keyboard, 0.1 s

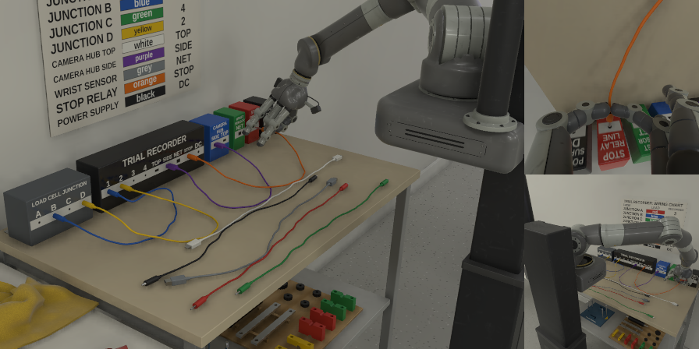R 53 711 1969, -39 92 8, -58 -18 -79, 0, tips 0 -15 158, 30 94 177, 0 8 161, -30 94 177. Base. Camera 761, 1 40 92, 100 -3 0

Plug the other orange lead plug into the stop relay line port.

> a1 w1
